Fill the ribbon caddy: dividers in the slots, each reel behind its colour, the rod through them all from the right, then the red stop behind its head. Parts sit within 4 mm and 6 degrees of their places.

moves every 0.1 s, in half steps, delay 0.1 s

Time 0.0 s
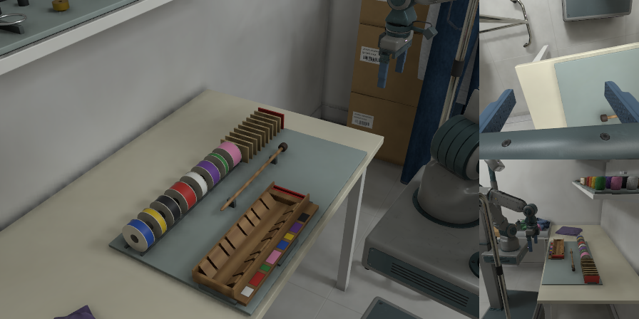C534 R603651569501600500440500420110e665570511

hold
B505500500
B516500500
B526500500
B527500500
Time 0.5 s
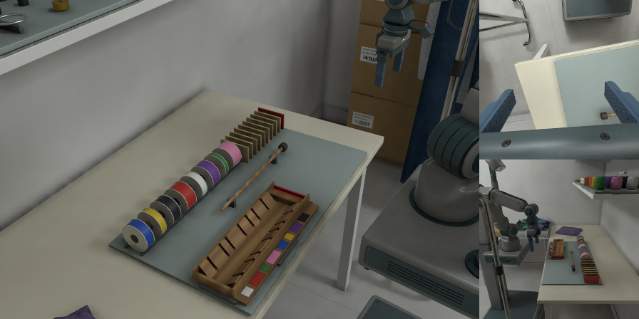C534 R599651572500600500440500420110e660570514

B517500500
hold
hold
hold
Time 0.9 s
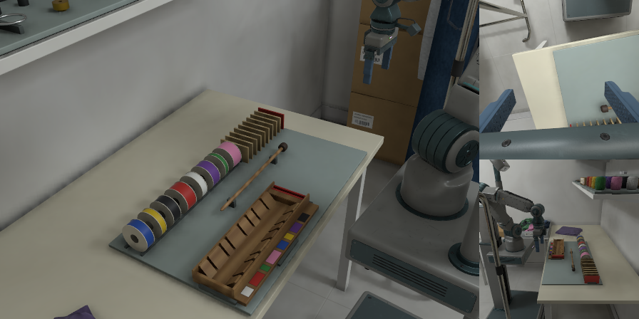C534 R595651575501600500440500420110e657570517

hold
hold
hold
R482508499500500500460
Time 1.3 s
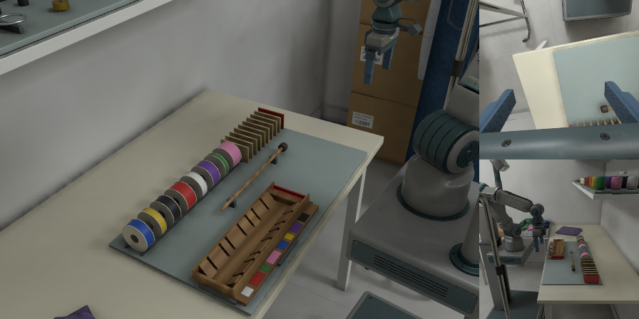C534 R595651575501600500440500420110e657570517

R462516499500500500460
R437526500500498500460
R422534500500498500460
R410538498500498500468
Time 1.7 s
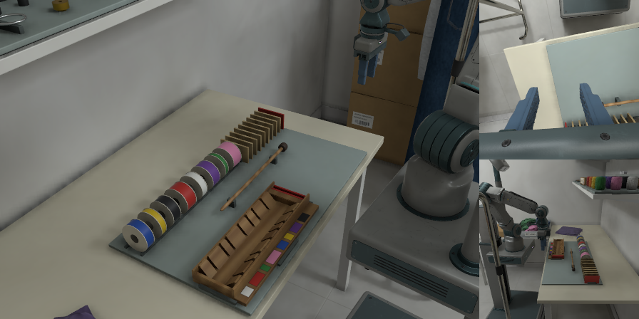C534 R584656575501600500440500420030e649570524

R405540498500498500500
R403542499500496500500
R403542499
R403542499501496502500
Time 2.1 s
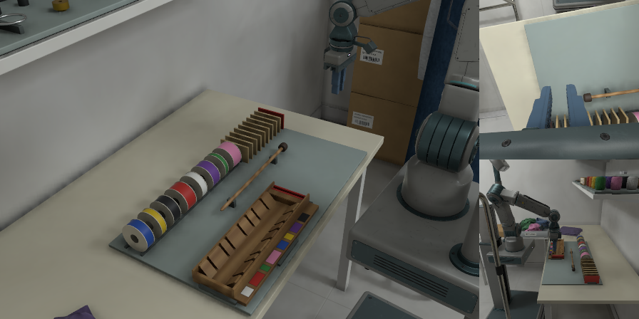C534 R563665575501600500442500419018e635573538

R402542497
R403542499500498500500
R403542499500496500500
R403542499
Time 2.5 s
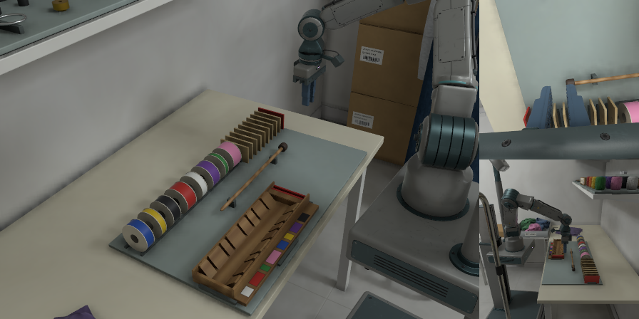C534 R543674574501600500444500417018e619581550

R405542498501496502500
R403544499
R403544499501496502500
R403542499
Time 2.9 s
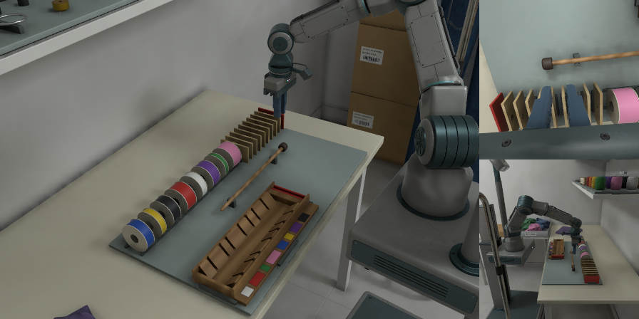C534 R522683574500600500446500416018e601591558

R405540498
R408540498500498500500
R415538497500496500500
R430530498
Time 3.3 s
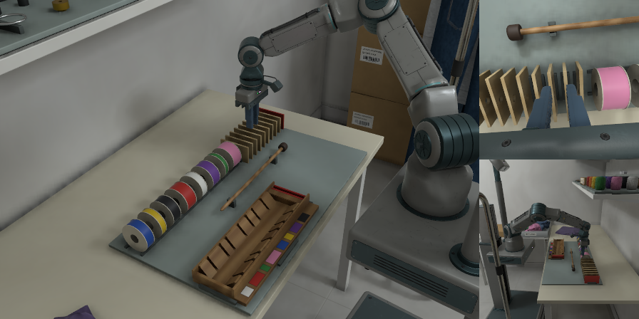C534 R502692574501600499447500415018e583602561

R449522499
R472514499
R490510500
hold
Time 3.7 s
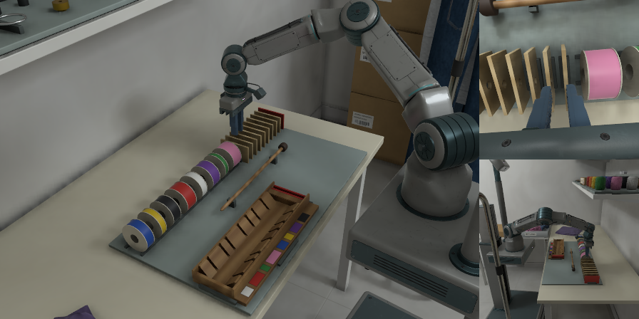C534 R495695574500600499448500415018e576607561

hold
hold
hold
R494514495
R487530490
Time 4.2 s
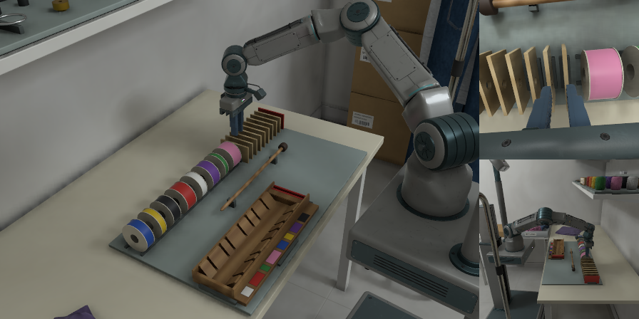C534 R495696574500600500448500415018e577607561

R487544490
R492548493
R496544498
R500536500
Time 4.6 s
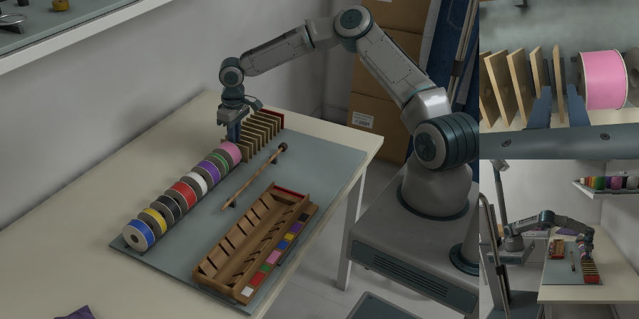C534 R493706572500600500448500415018e573613562

R500520500
hold
hold
R500500500500500500483
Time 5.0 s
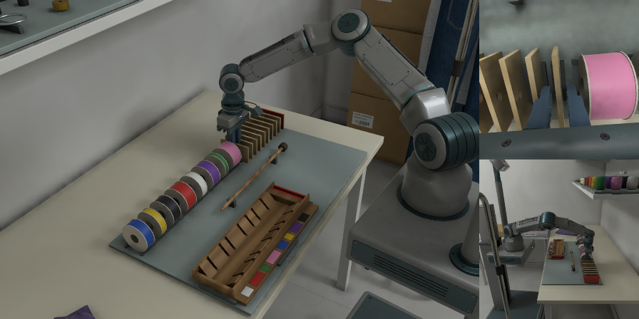C534 R493708572500600500448500415018e572615562

hold
hold
hold
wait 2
R500480500
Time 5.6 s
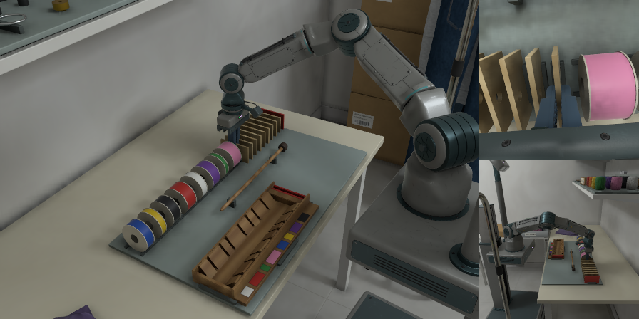C534 R493708572500600500448500415005e572615562

R500456500
R502430499
R502414496
R511408481
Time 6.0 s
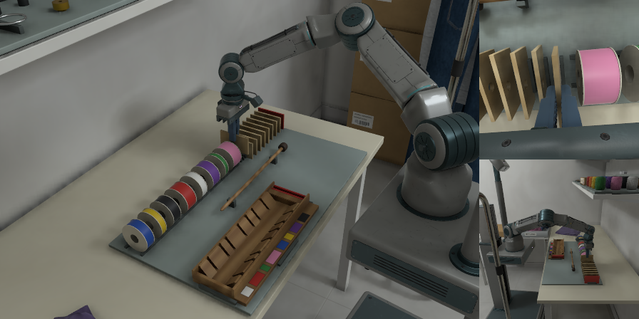C534 R493695572500600500448500415005e575608560

R522414460
R538438435e540430474
R549462419e542432473
R555478410e541438471
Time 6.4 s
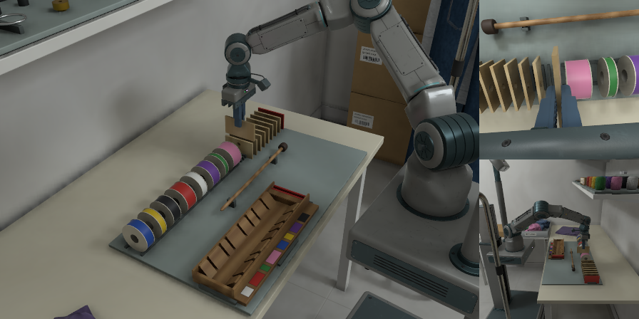C534 R499683562500600500448500415005e580597556

R555484407
R555486407
R553486409498500501500
R553486409
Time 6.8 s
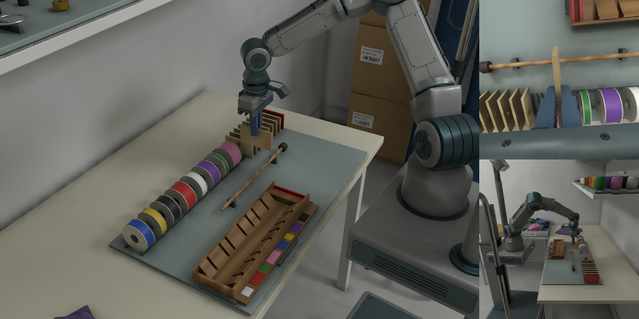C534 R510679542500600501448500415005e589585550

R555486407
R555486407
R552486410
R546486419
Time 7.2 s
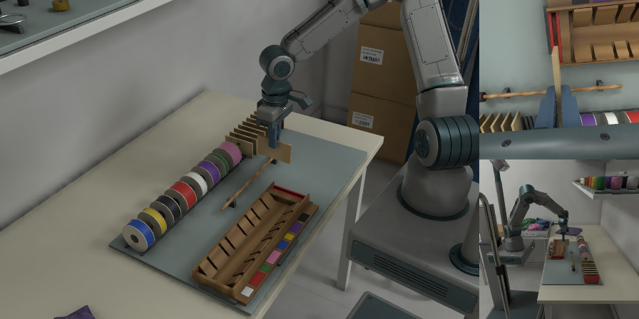C534 R524676521500600501448500415005e597572538

R537490434
R522494463
R509498488
hold
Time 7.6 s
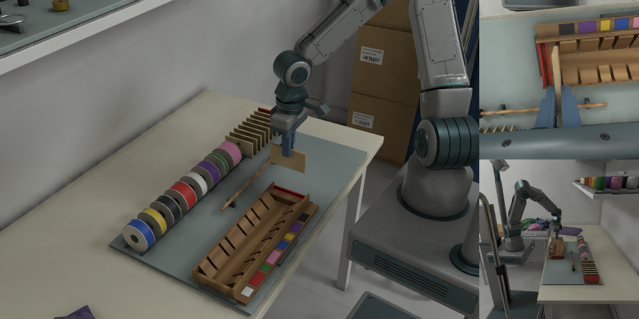C534 R529675511500600500448500415005e599568533

hold
hold
R500494500
R497484500500502500500
R499468498e514484479
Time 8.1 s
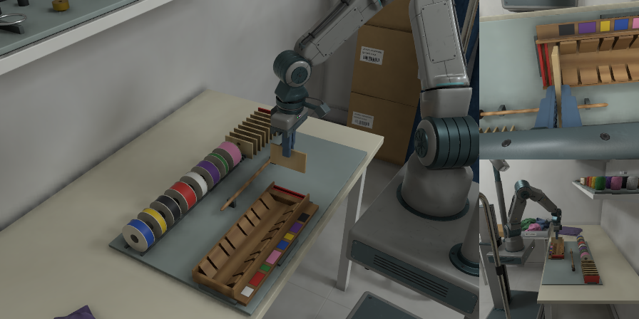C534 R529674512500600500448500415005e600567532

R499454498500502500500e520476464
R498442494500504500500e525472453
R499438488e525468443
R499440483500502500500e522466433
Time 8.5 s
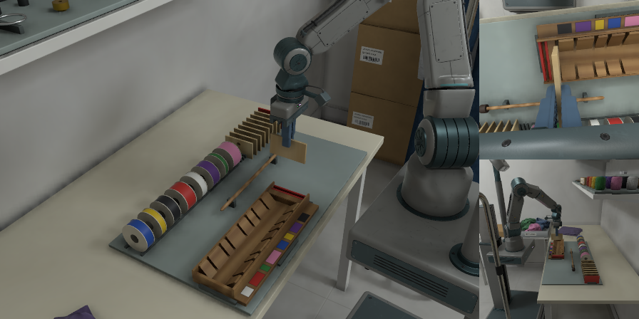C534 R529664511500600500446500416005e605561523

R499448478e516466422
R498458474e507468411
R495468474e500472404
R496478475e493476399
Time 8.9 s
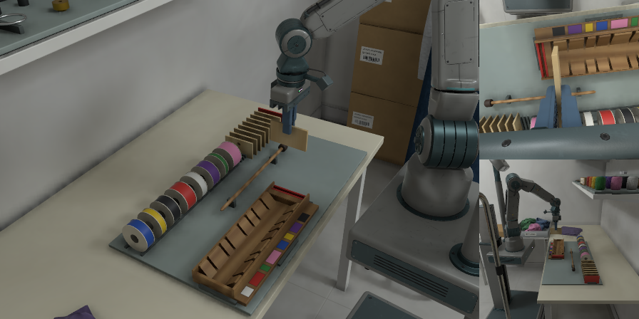C534 R528654506500600500445500416005e607556510

R496486478e489482397
R495490484e488490406
R495496486500498500500e488496431
R496498488e493498465
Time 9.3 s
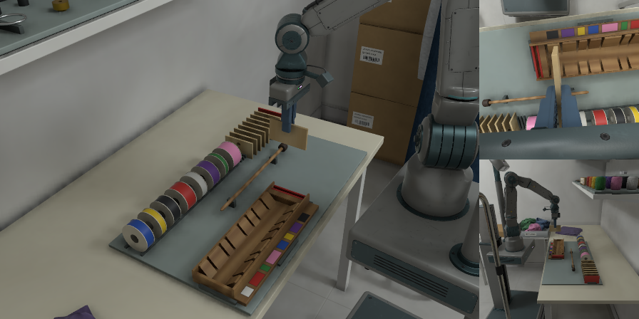C534 R527651501500600500445500416005e604552486

R495500484
R495502481e496498488
R493506478500498500500e492500476
R491512472500498500500e485500471
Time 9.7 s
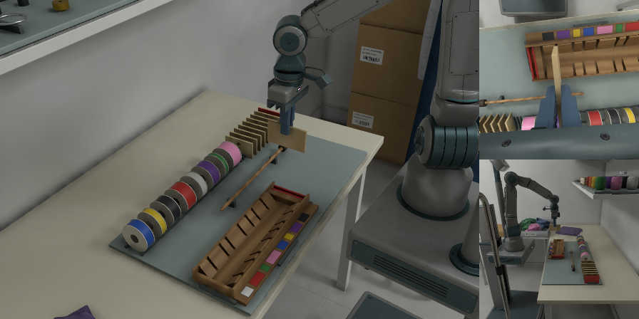C534 R526651498500600500446500416005e603552484

R486520465
R486524468
R488524471500498500500e481504485
R491520479
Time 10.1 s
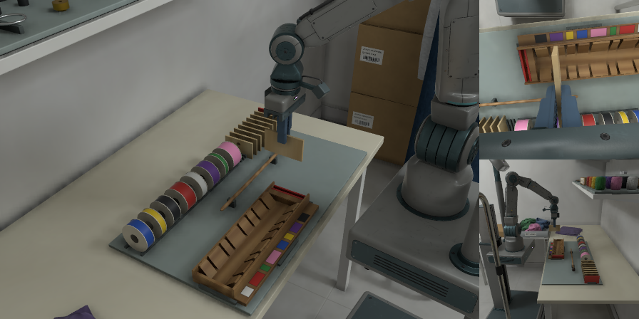C534 R524655493501600500447500415005e600553479

R493516488
R494512489
hold
hold
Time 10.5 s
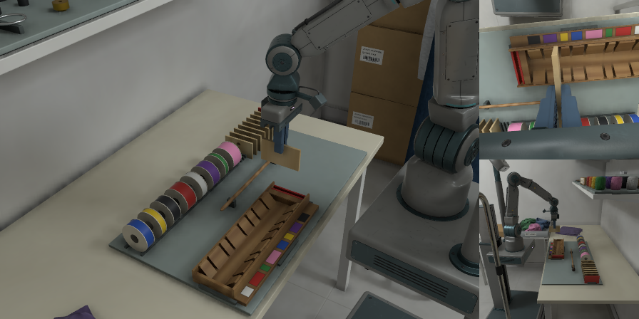C534 R522659489500600500448500415005e596553476

hold
hold
R489510486
R474522470
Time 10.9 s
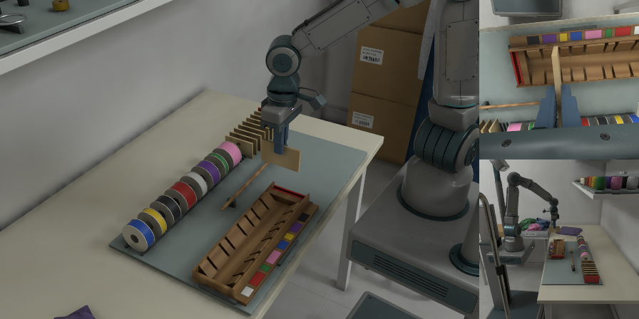C534 R522659489500600500448500415005e595554475

R457536450
R448544439
R442550431500500503500
R438552426
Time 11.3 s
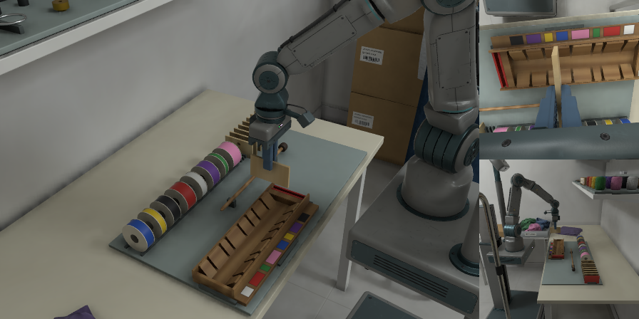C534 R513667478501600500448500415005e583559463

R437554425
R436554423
R436554423
R437552425
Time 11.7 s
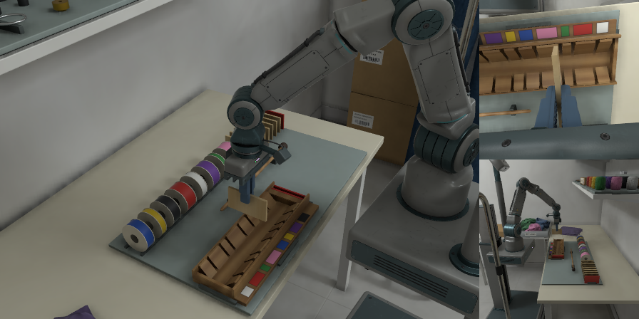C534 R500679462500600500448500415005e568568452

R438550426
R444546430
R452536441
R464524457e474536470
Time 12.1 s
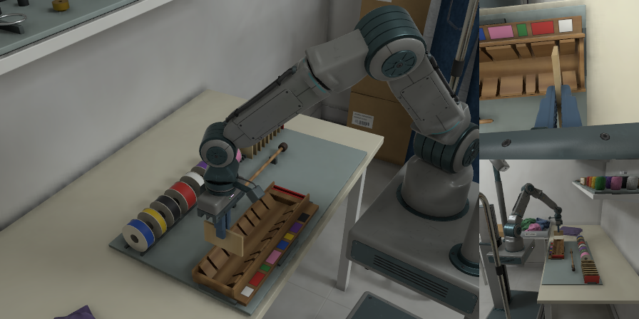C534 R489688448500600500447500415005e560577445

R482514476
R494508492
hold
R500500503
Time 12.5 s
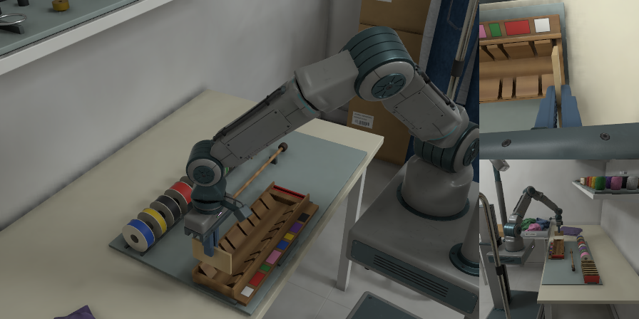C534 R484692442500600500447500415005e556582440

R500500500500498500500
hold
hold
R504512499
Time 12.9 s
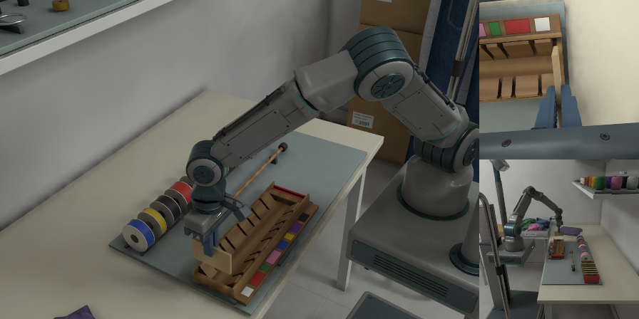C534 R484692442500600500448499415005e556582440

R507526500
R510534500
R508534501
R506528501
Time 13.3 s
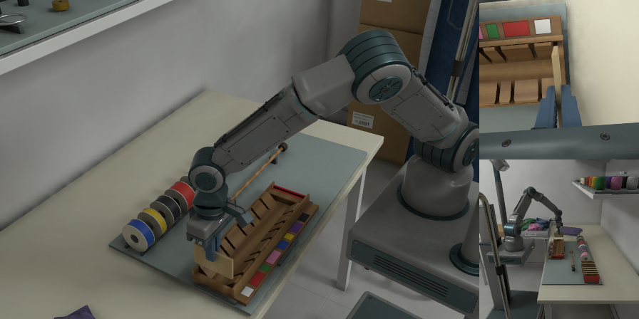C534 R485698442500600500448500415005e554584440

R502524499
R500526500
R500530500
R501528502
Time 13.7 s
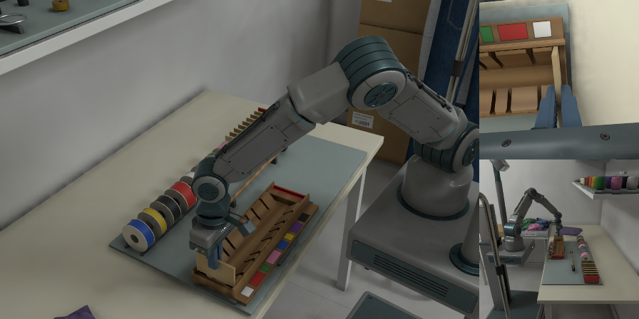C534 R486704442500600500448500415005e552587439

R500520500
R500510500
hold
hold
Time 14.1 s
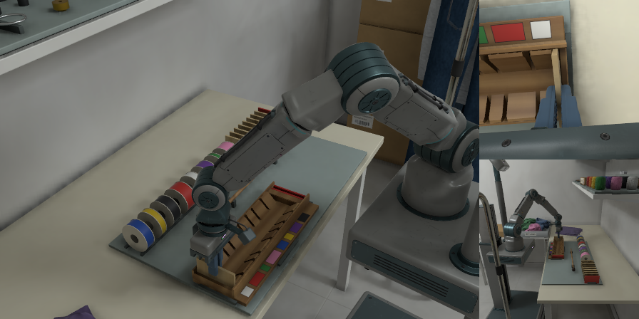C534 R486707442500600500448500415005e551589439

hold
R500498500500500500512
hold
hold
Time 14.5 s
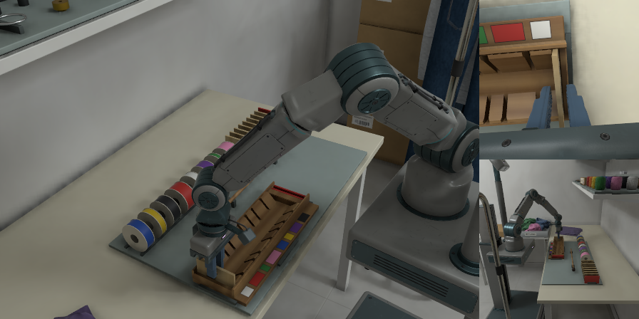C534 R486707442500600500448500415017e551589439

hold
R500490500
R500470500
R502446506
R503426518
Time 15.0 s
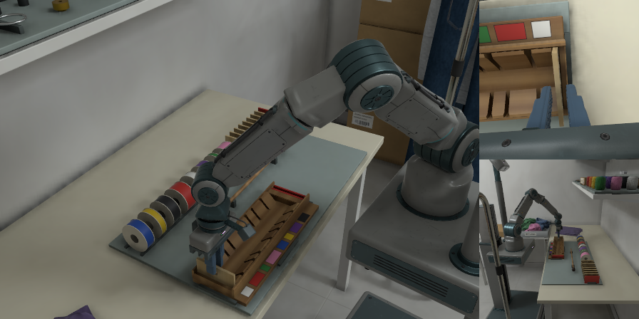C534 R486701442500600500448499415017e553585440

R505436546
R507466581e508474534
R509492604
R510502611
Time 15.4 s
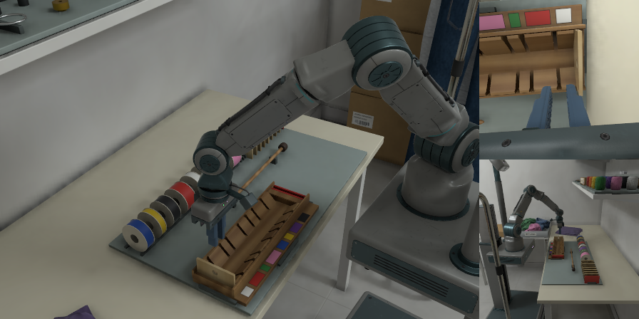C534 R487693454500600499448499415017e556580445

R510502611
R510502611502500499500
R508502610
R507502611
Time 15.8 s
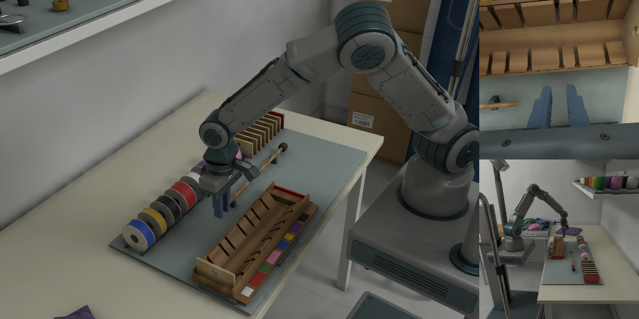C534 R489693480500600500448500414017e552577459

R510502611
R510502611e484502548
R510500611
R508502610
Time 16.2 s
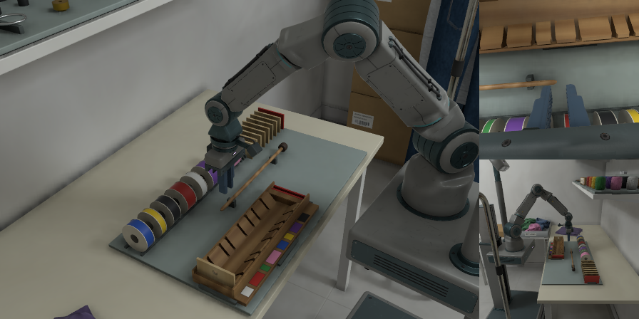C534 R490694501500600499448499415017e550577468

R510502611
R510502611
R508502610
R508502610
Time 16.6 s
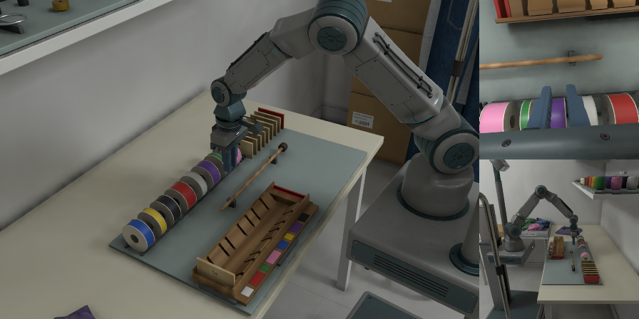C534 R492694527500600499448499415017e545580484

R510502611503500500500
R511502610e484526555
R510502608
R508502610
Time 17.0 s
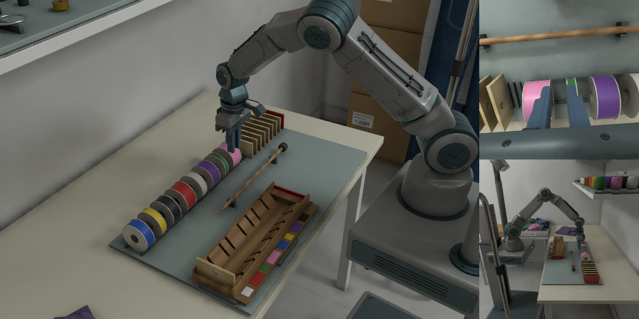C534 R494695548500600500448499414017e543583493

R509504607
R508510602
R507516588
R505518569
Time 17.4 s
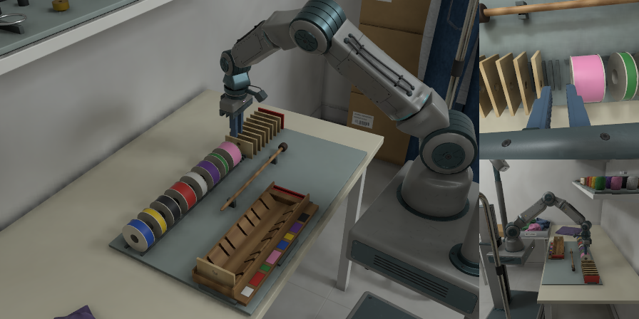C534 R496697572499600499448499415017e540592511

R503516543502500499500
R502510519
R501506504
hold
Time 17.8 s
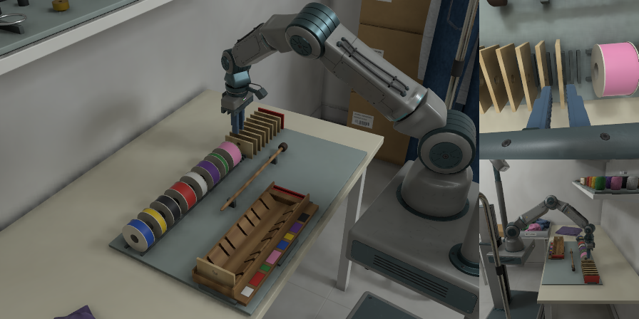C534 R496699578500600500448500415017e540596515

hold
hold
R502514496497500500500
R502530493
R502540496497500500500
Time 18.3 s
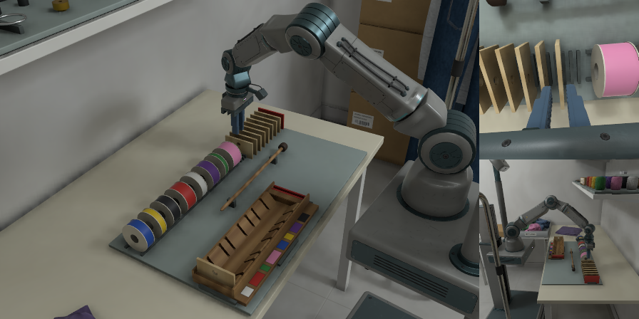C534 R496701577500600499448499415017e539597516

R500542497e484526505
R502538499499500498500e485524504
R500530497
R499516498
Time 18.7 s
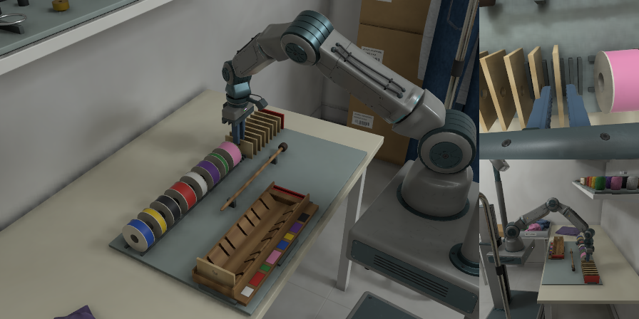C534 R497710576501600498448499415017e536601517

hold
hold
R501500502500500500483
hold
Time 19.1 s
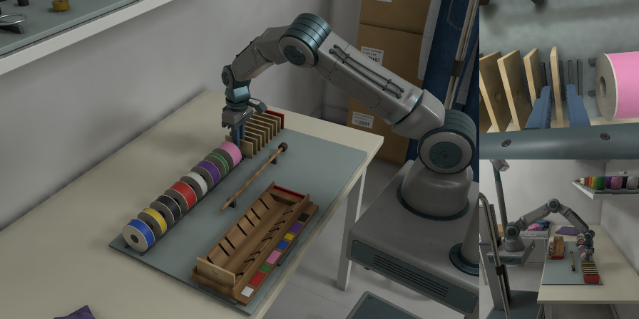C534 R496711576501600498448499415017e536602517

R500500500
hold
hold
hold
R500480500
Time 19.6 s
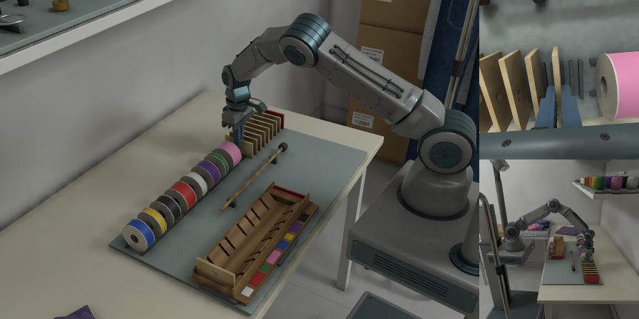C534 R497711577501600498448499415005e536602517

R500456500
R502428496
R504414489
R509416465
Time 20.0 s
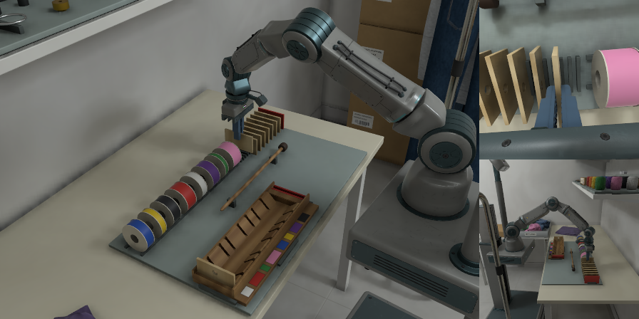C534 R497700576501600498448499415005e540594514

R516428439500502500500
R520454414e528438431
R522478400e525448428
R514494393
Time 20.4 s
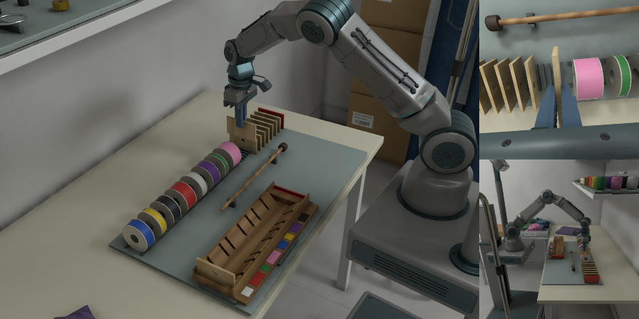C534 R499688565500600498447499415005e545584505

R506500392
R498504393
R491506393
R487506391
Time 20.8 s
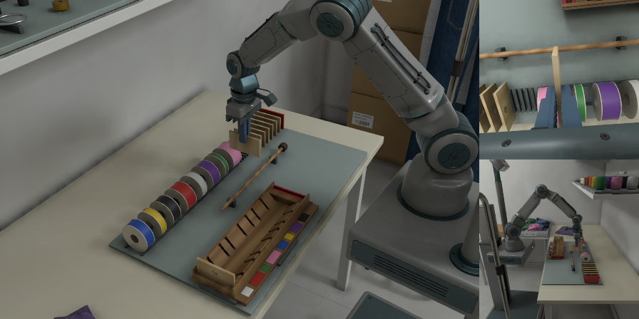C534 R501688539501600499448499415005e550575488

R487508391
R486508393e511492441
R486508393e509496440
R484508391
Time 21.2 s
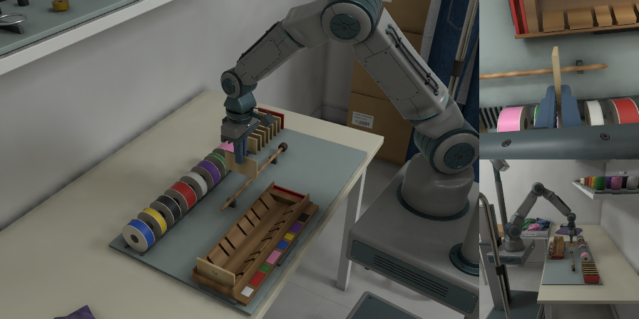C534 R498689516501600499448500415005e553573476

R486508393
R486508393
R486508393
R487506391
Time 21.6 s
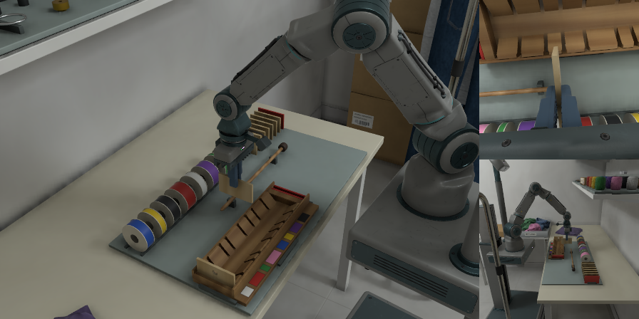C534 R495691493502600499447500415005e555573465

R487506391
R486508393e508512441
R486510393
R486514397501500502500
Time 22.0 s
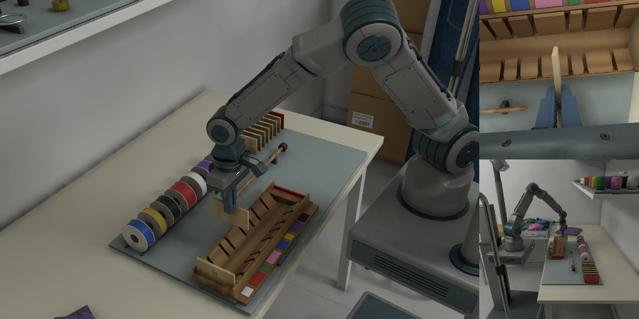C534 R493692473502600499447500415005e556575456

R490518405
R493518422
R495516444
R498512471
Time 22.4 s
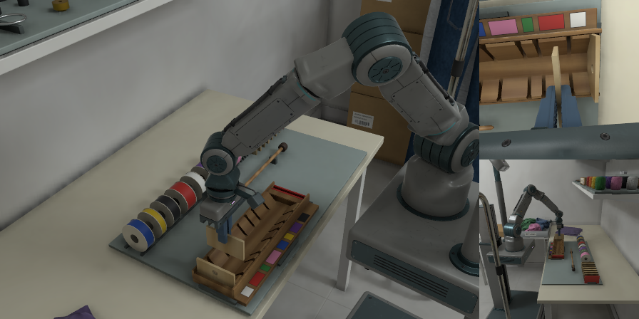C534 R490696452501600500447501415005e556580444

R500508490
hold
R501502502
hold
